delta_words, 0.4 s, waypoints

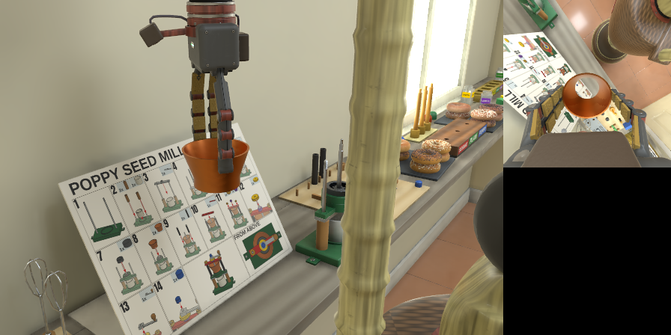R -53 228 658, 0 100 0, 29 0 -96, 95. Base. Camera 564, 0 36 93, 100 1 0

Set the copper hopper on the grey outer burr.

R left 1 away 2 tipaway 0 close 2 B568437499
